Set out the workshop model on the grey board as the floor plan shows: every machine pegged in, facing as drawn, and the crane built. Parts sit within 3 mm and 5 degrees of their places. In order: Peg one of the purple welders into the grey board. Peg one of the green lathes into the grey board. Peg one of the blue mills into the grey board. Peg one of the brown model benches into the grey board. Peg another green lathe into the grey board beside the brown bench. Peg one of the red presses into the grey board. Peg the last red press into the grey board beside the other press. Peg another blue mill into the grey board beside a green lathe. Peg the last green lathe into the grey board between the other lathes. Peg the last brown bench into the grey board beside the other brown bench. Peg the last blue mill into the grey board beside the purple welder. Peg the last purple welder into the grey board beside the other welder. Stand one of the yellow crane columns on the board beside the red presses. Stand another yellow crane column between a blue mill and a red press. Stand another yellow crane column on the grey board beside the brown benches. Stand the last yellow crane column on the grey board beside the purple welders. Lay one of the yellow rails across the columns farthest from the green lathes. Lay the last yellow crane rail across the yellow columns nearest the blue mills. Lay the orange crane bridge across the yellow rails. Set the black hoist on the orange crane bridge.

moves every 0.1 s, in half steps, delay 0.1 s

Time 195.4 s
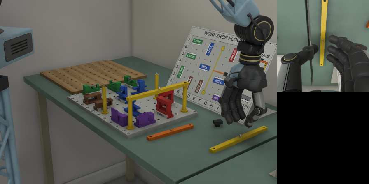C520 R579617514498600501441498580024t500475676i530523679m500522678r470522678e495474488

R497530501
R499542502
R500546500
R500544500501500498500
R498534499
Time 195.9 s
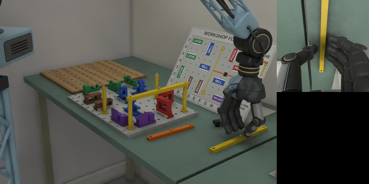C520 R579628514498600501441498580024t500475676i530523679m500522678r470522678e498481488

R500522500
R499512502
hold
Rt500504500i500495500m500496500r500497500
Rt500506500i500493500m500494500r500495500
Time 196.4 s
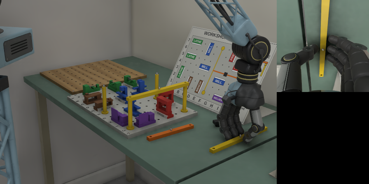C520 R579631514499600501441499580023t500476676i530522679m500522678r470522678e498483488

hold
Rt500506500i500493499m500494500r500495500
Rt500506500i500493499m500494500r500495500
Rt500501500i500498500m500499500r500495500
Rt500503499i500498499m500498499r500499499
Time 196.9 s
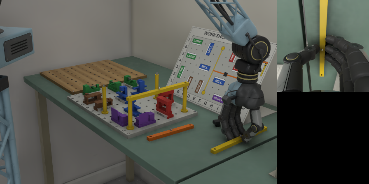C520 R579631514499600501440499580012t500480677i530515679m500516679r470516679e498482488

Rt500506497i500497498m500497498r500499498
Rt500507497
Rr500498500
Ri500497499r500497500
Rm500496499
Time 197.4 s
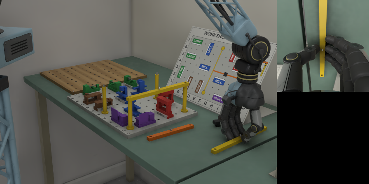C520 R579631514499600501440499580012t500481676i530515678m500516678r470517678e498483488

hold
R497496501
R497488501
R496468502
R490444508
R475422520
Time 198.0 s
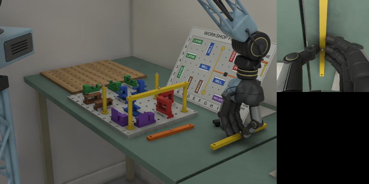C520 R578624515499600501441498580012t500481676i530515678m500516679r470517678e496477488

R454406534
R434400550
R417404565
R404418574e442404531
R398436577e445418533
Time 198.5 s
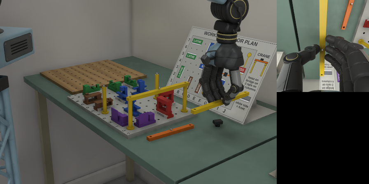C520 R559600529500600501441499580012t500481676i530515678m500516679r470517678e482450495

R395458577e451432539
R394480582e459446545
R394494582e466458549
R395498580e468462553
R397500578e470466554
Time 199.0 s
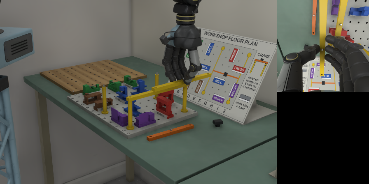C520 R530594550500600501441499580012t500481676i530515678m500516679r470517678e470434508

R397500578e468470556
R397500578499500502500e467472558
R398498577
R406500570
R421500559
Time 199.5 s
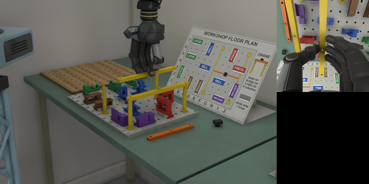C520 R503594571500600500441499581012t500481676i530515678m500516679r470517678e461427525

R440502544
R460508529
R480514516
R493518507
R497516501
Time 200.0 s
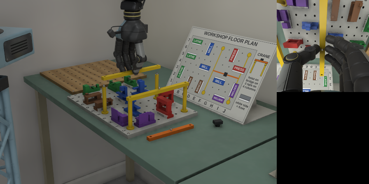C520 R493597578499600500441499581012t500481676i530515678m500516679r470517678e459426532

hold
R500500500
hold
hold
R497504501503502499500
R497510501504506498500
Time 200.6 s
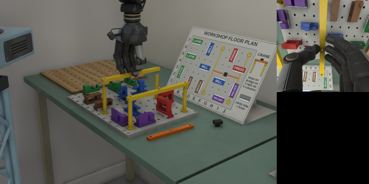C520 R493598578499600501441499581012t500481676i530515678m500516679r470517678e460427532

R497512501
R499514502
R500514500
R500512500r500496498
R500508500
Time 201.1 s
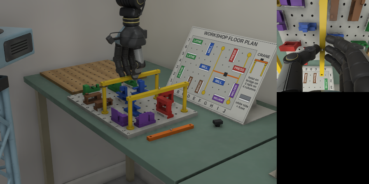C520 R492601578500600502443498582012t500481676i530515678m500516679r470517678e461429534

R500504500
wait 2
Rt500504499i500498500m500497499r500498499
R500498500t500501500i500499500m500499500r500499500
Rt500499500i500501500m500501500r500501500
hold
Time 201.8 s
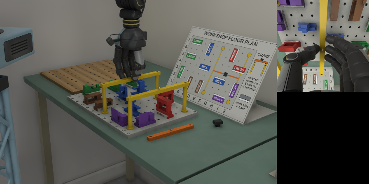C520 R492602578500600502443498582013t500480676i530515679m500516679r470517678e461429535

Rt500499500i500501500m500501500r500501500
Ri500501500m500501500r500501500
Rt500497500i500503500m500503500r500503500
Rt500495500i500506500m500506500r500505500
R500498500r500504500
R500488500t500498499
R498478499m500501499
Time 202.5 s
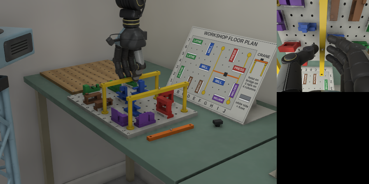C520 R492602578500600502443498582024t500475676i530521678m500522679r470522678e461428534

R499468497
R503466495
R513476480
R524490463
R539498440501502503500
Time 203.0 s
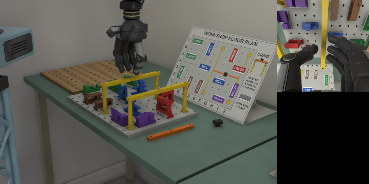C520 R494594575500600502443498582024t500475675i530522679m500522678r470522678e458425527

R551500418
R559500402500504500500
R566500395
R568502392497502501500
R566508391497504501500
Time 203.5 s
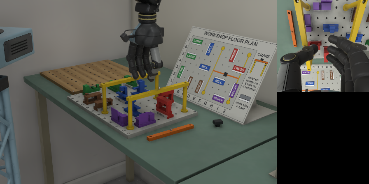C520 R510594551499600502445497583024t500475675i530522679m500522678r470522678e462428509

R562522402
R554536413500502500500
R541556434
R528570454498502499500
R514570475
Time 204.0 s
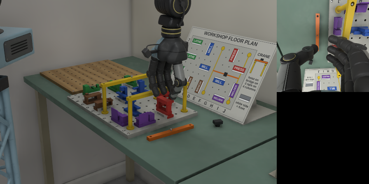C520 R524605528498600502446497584024t500475675i530522679m500522678r470522678e473439496

R505560492
R501542498
R499524502
R499510502
hold
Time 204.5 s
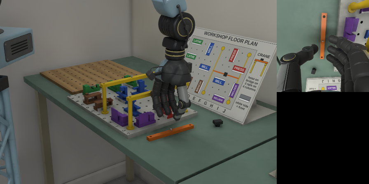C520 R526617525498600502447498585024t500475675i530522679m500522678r470522678e479445498

hold
hold
R499506502
R499516502
R500532500
R501542498
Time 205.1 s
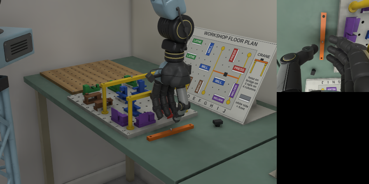C520 R526619526499600501447498585024t500475675i530522679m500522678r470522678e481448499

R500546500
R499544502
R498534499
R500522500
R498510499
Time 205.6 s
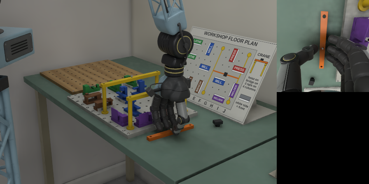C520 R526631526498600501447498585024t500475675i530522679m500522678r470522678e487455501

hold
Rt500502500i500495499m500497500r500497500
Rt500503501i500494500m500496500r500495500
Rm500496500
Rt500504501i500495500m500496500r500495500
